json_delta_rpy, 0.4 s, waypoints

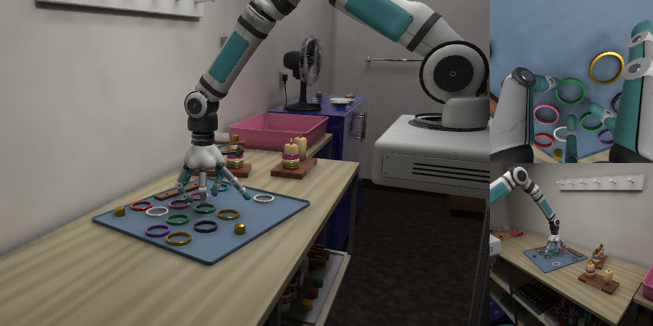R 626 21 41, 0 -1 -100, 14 99 -1, 62, tips 0 -39 141, 113 -37 129, 23 32 140, -23 31 141, -109 -35 132. Base. Camera 36 965 443, 43 -86 -27, -89 -45 0

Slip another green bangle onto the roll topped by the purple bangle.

{"arm": {"position": {"x": 0.6, "y": -0.5, "z": -31.4}, "rotation": {"roll": 0.0, "pitch": -0.1, "yaw": 0.0}, "thumb": {"thumb_x": 0.0, "thumb_y": 0.0, "thumb_z": -0.1}, "index": {"index_x": 0.0, "index_y": -0.1, "index_z": -0.1}, "middle": {"middle_x": 0.5, "middle_y": 0.5, "middle_z": 0.3}, "ring": {"ring_x": -0.1, "ring_y": 0.2, "ring_z": -0.3}, "little": {"little_x": -3.6, "little_y": -1.1, "little_z": -3.6}}, "base": {"forward": 0.0, "left": -0.1, "turn_left": 0.0}}
